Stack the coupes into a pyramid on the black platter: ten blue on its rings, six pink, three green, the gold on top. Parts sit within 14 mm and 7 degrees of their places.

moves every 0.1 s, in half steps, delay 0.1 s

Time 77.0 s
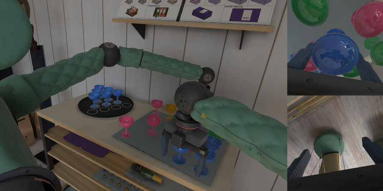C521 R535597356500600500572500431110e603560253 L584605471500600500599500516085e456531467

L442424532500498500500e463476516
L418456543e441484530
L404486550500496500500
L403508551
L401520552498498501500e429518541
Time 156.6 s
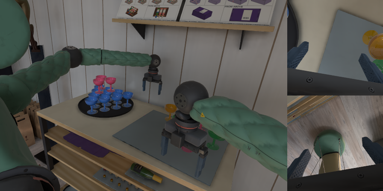C521 R535597356500600500572500431110e603560253 L527610537500600500590500456108e410546491

L590520444500470500500e605518474
L590518444502470499500e603520471
L590516444501472497500e603522468
L588516445501474497500e606524464
L592518443499474498500e611528457
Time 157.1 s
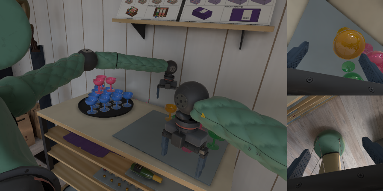C521 R535597356500600500572500431110e603560253 L552615523500600500598500483108e432548484

L591520445500476500500e614532451
L586518448500478500500e608534447
L579514452502482499500e598532446
L558512464502486499500e581532453
L538506474502492499500e567526461
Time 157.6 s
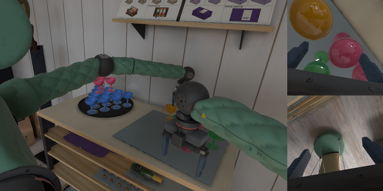C521 R535597356500600500572500431110e603560253 L575620510500600500600500503108e454552474

L517500489499496498500
hold
hold
hold
hold
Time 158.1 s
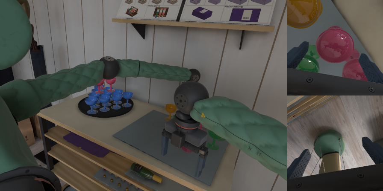C521 R535597356500600500572500431110e603560253 L579621508500600500600500506108e456553472

hold
L493496499
hold
L494496501
hold
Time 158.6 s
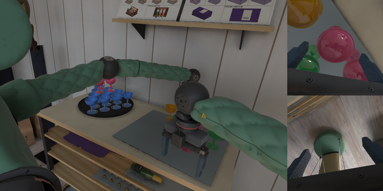C521 R535597356500600500572500431110e603560253 L579621508500600500600500506108e456552473

hold
hold
L496510500500500500496
L496524500
L496538500
L497538499502500499496
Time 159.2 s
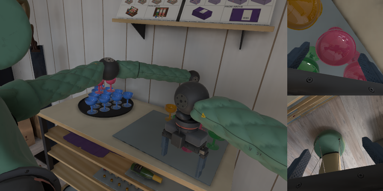C521 R535597356500600500572500431110e603560253 L579626508500600500600500506104e456555473

L497530499
L495516498500500500496
L495504498
L496500500500500500496
L497498499
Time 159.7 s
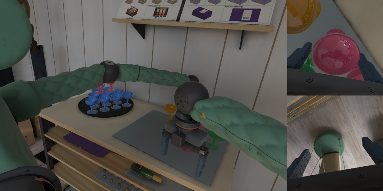C521 R535597356500600500572500431110e603560253 L579631508500600500600500505092e456558473

L497496499500500500496
hold
L496496500500500500496
L496492500
L497486499500500500496
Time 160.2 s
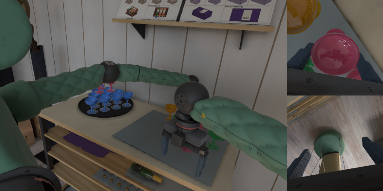C521 R535597356500600500572500431110e603560253 L579631508500600500600500505087e456558473

L497474499e524500482
L496460497e523494483
L496434497e520482482
L495416498e520478482
L490398503e514472483
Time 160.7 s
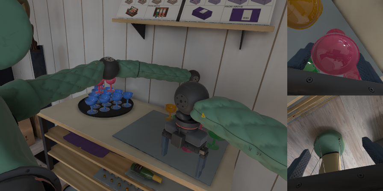C521 R535597356500600500572500431110e603560253 L579616508500600500600500505087e456551472

L479394507500498500500e505466488
L455404518e485464502
L431416529500496500500e461468517
L410448536e437484530
L399476540500496500500e431494536
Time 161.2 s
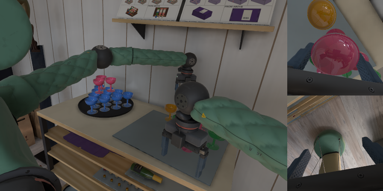C521 R535597356500600500572500431110e603560253 L566597513500600501600500508087e442539478

L392494544500494500500e420500537
L394500540498494501500e424506533
L392500541498494501500e423510531
L394500540498494501500e423512526
L394500540500492500500e424512524
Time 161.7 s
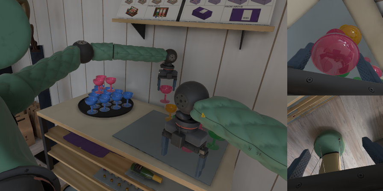C521 R535597356500600500572500430110e603560253 L538597524500600500599500513087e415537487

L393500543500492500500e424510519
L392502544500492500500e425512516
L395502542500492500500e430512514
L396502539500494500500e431514511
L396500539498494501500e431516508
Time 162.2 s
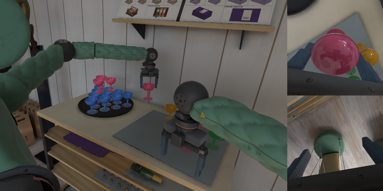C521 R535597356500600500572500431110e603560253 L510598535500600501598499520087e390538492

L394500540498492501500e432516505
L393500543500492500500e431516504
L393502543500492500500e435516502
L394502540500492500500e438516500
L394500540501494502500e439518497
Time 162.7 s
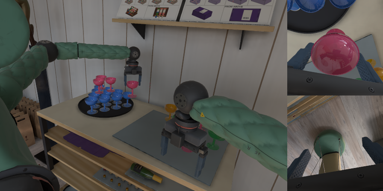C521 R534597356500600500572500431110e603560253 L482599546501600500596499527087e366541491

L396500539501494502500e443518495
L398500538500494500500e444518494
L398500538500494500500e449518494
L403500535e455514493
L409500534500496500500e459516493
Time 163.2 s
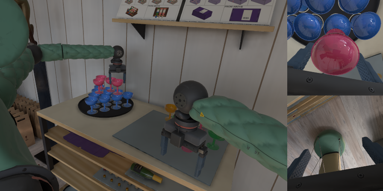C521 R534597357500600500572500431110e603560253 L455600557500600500595500531087e347545488

L429498525500496500500e475512496
L451496518
L478494505
L493496499
hold
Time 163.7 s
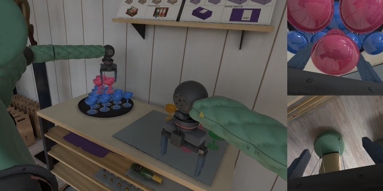C521 R534597357500600500572500431110e603560252 L444601561500600500594500533087e340547487

hold
hold
hold
L503494496
L504494495
